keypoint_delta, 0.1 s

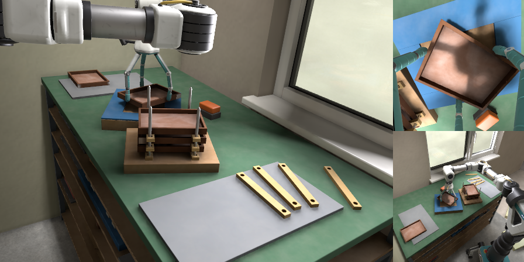R -143 406 1090, -1 100 0, 67 1 74, 145, tips 0 -74 201, 69 41 200, -70 42 200. Base. Camera 1290, 4 44 90, 100 -8 0

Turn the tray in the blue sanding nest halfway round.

R499500498539500492467498506t500504501i477494502m523494502 B500500500
